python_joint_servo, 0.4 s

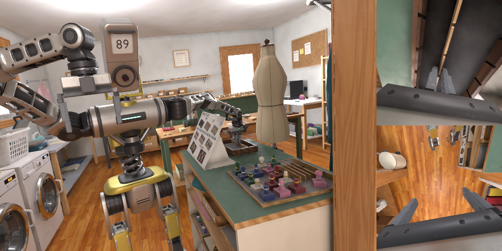R joints 137 36 -105 98 -51 99 -119, 378 -141 385, 0 0 -100, 0 100 0, 110. L joints 85 130 -130 44 -61 62 -104, -193 728 35, -12 3 -99, -21 -98 0, 11. Torso joints 482. Base. Camera 991 -157 447, -90 41 -17, 43 90 -12
right.servo_j([2.397, 0.623, -1.831, 1.716, -0.885, 1.722, -2.085])
right.gripper.move(0.110)
left.servo_j([1.481, 2.262, -2.268, 0.773, -1.059, 1.077, -1.818])
left.gripper.move(0.011)
torso.move(0.482)
base.move(0.000, 0.000, 0.000)

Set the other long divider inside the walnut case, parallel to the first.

left.servo_j([1.339, 2.295, -2.156, 0.853, -1.032, 1.112, -1.797])
